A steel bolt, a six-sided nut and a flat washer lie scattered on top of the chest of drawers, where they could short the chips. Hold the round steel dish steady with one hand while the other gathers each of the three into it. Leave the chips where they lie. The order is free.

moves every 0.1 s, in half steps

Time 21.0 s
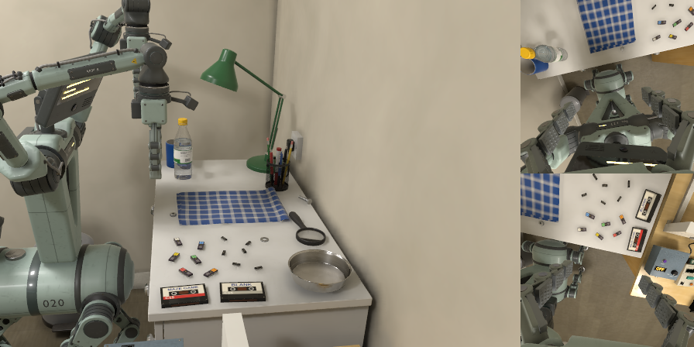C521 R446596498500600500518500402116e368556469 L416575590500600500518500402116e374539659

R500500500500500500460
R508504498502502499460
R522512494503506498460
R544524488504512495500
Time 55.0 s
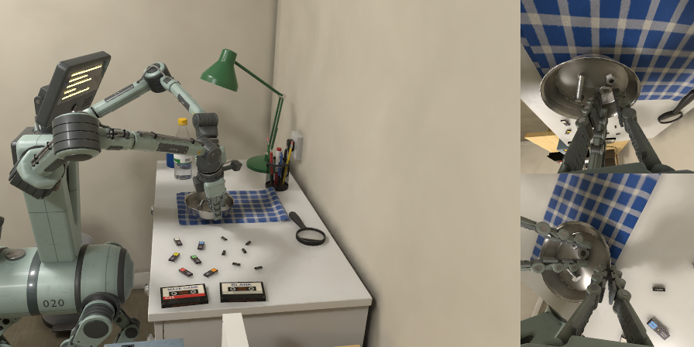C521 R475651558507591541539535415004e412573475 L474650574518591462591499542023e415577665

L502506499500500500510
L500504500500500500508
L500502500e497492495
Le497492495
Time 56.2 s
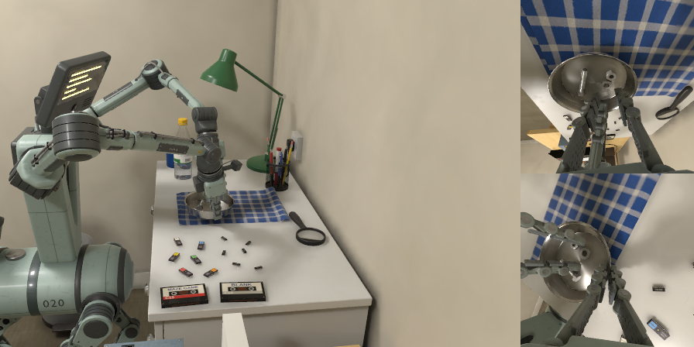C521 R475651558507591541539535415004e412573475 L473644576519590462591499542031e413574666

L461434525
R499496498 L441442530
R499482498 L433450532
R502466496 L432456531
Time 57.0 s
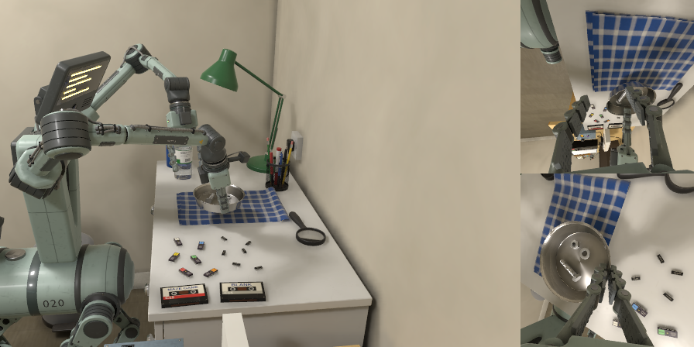C521 R482642547513591539527535410004e408572472 L451626586519590462590499543070e395563681

R557498423501530502500 L491494505
R556500421501530502500
R556498421498530501500
R556498421498530501500
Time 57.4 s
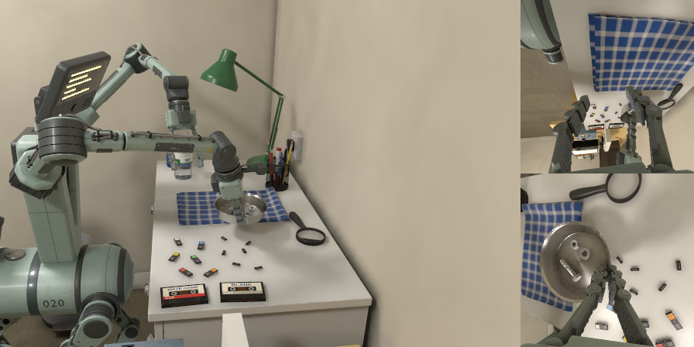C521 R495642530520592534506534406004e407574470 L450625587519590462591499542070e394563682

R555498424500528500500
R554498422499530498500
R556498421499530498500
R556498421500530500500e514498512
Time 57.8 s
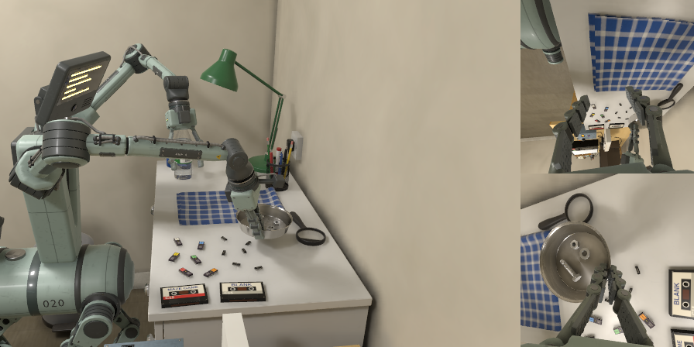C521 R507642513527592528485533407004e409575470 L450625587518591462591499542070e394563682

R556498421500530500500e518498515
R555496424497530499500e521506513
R554496422497530499500e525510515
R556498421499530498500
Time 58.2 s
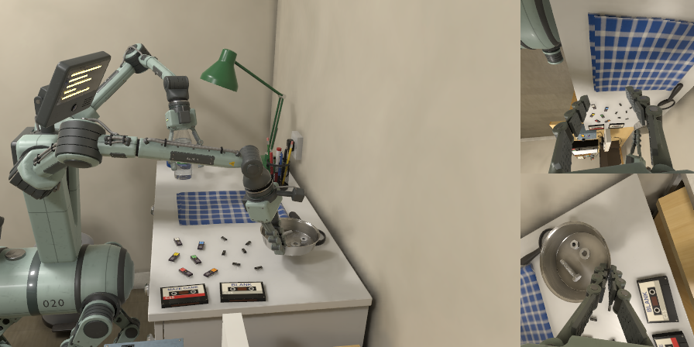C521 R519642495532593520463531412004e414576474 L450626586518591462591499542070e394563682

R555498424499528498500
R551500428499528498500
R542506441499524498500
R530518457501520497500
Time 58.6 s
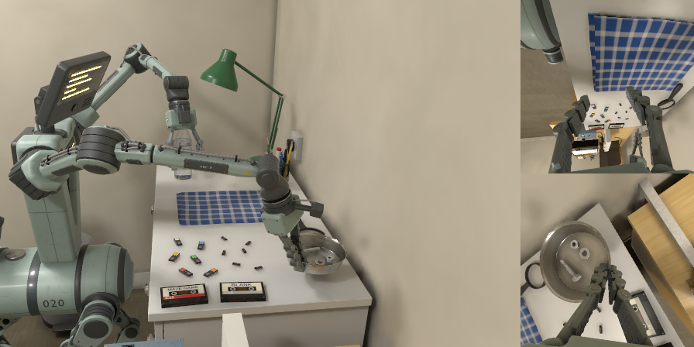C521 R529643481535593512447530421004e422581479 L450625586519591462591499542070e394563682

R518530475
R509538488
R504532495
R500522500
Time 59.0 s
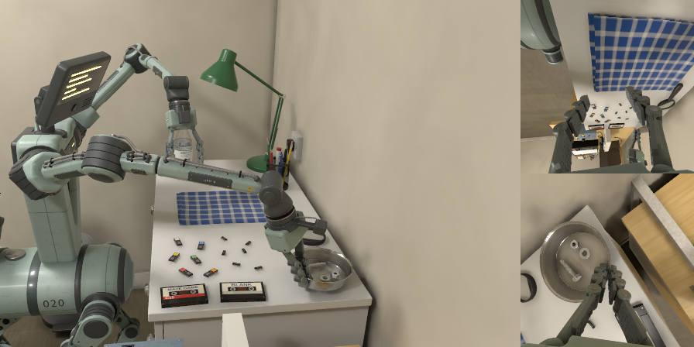C521 R531651478536593511445530422004e425585479 L451625586518591462591499542070e394563682

R498510501
R500506500499500498519
hold
hold
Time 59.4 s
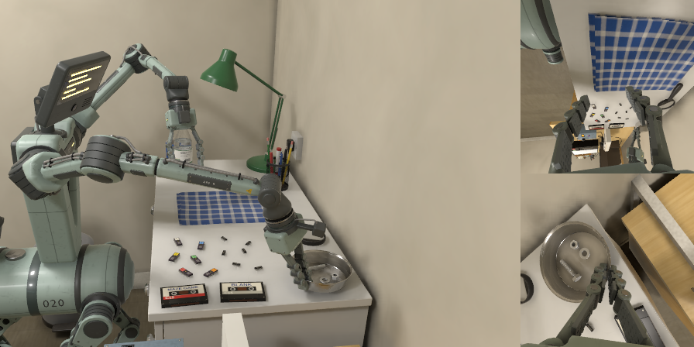C521 R531652478537592510445530422008e425585479 L450625587519590462591499542070e394563682

hold
hold
hold
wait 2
R495488499
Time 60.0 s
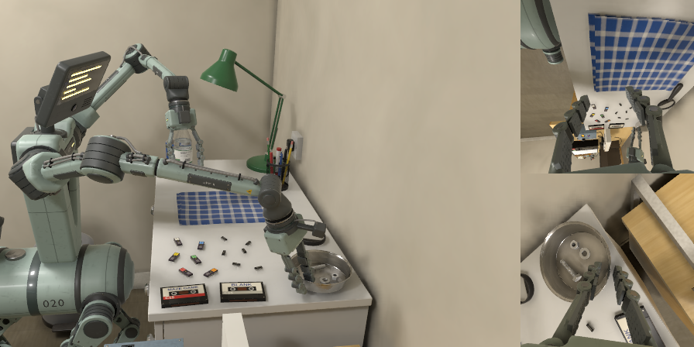C521 R531652478537592511445531422025e425586479 L450625587518591462591499542070e394563682

R489472497
R479450496
R467436496501500502540
R449432504502500499540e448456475
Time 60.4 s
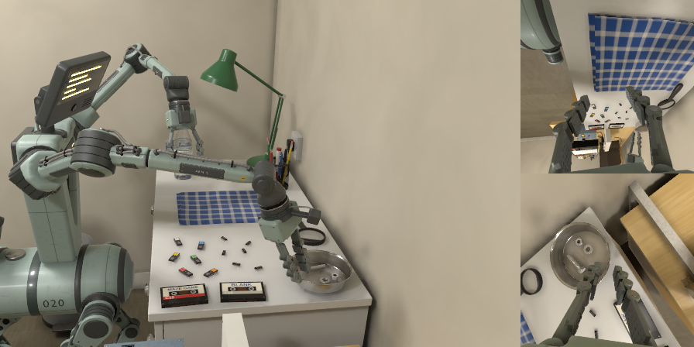C521 R527643477536592511445531422025e420581476 L450625587518591462591500542070e394563682

R435438515503500498540e429454465
R426448520503500498540e422462462
R425456523503500498540
R433464521502500499531
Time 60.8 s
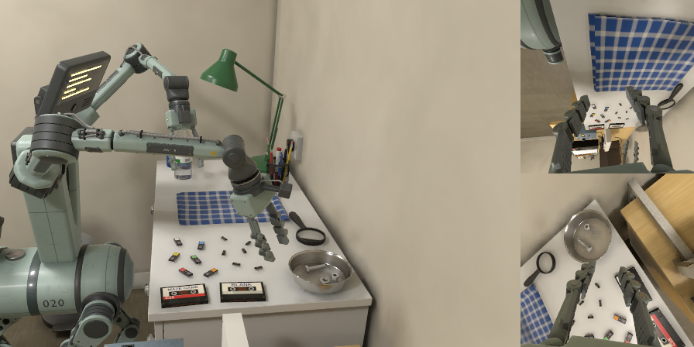C521 R512631481539591513446534423052e403572468 L450625587518591462591500542070e394563682

R446472518503500501500
R463482512
R478488506
R490494503
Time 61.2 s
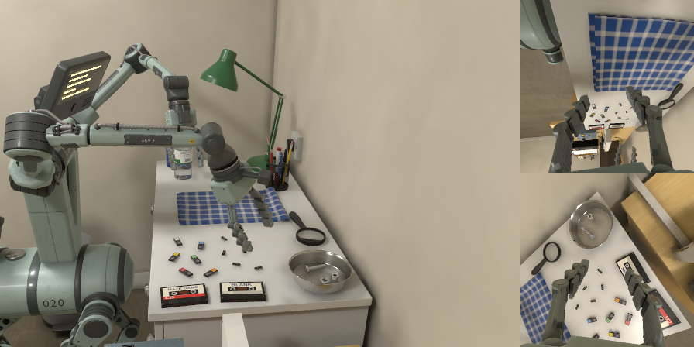C521 R503626484540591514446535424070e394571464 L450625586518591462591500542070e394563682

R497498502
hold
hold
hold
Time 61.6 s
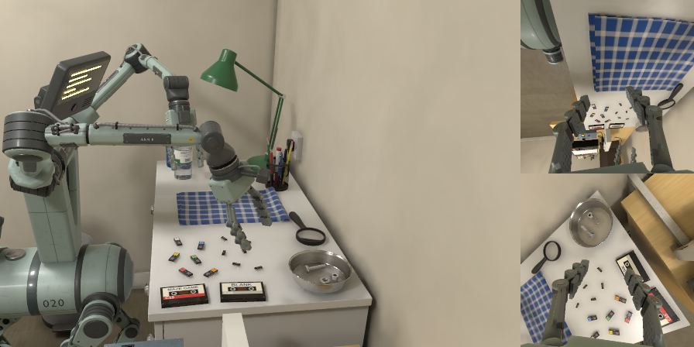C521 R502625484539591514446535423070e394571464 L450625587518591462591499542070e394563682

hold
hold
hold
hold
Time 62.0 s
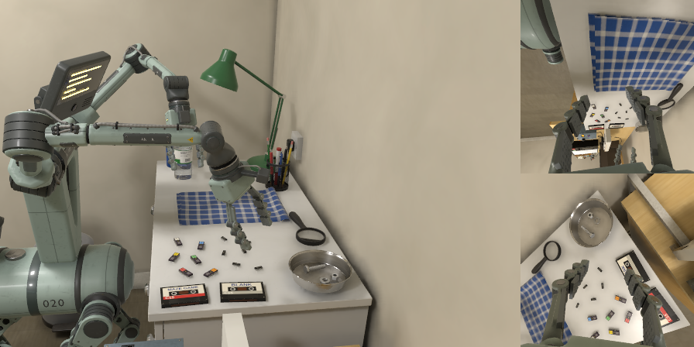C521 R502625484539591514446535423070e394571464 L450625587518591462591499542070e394563682

done
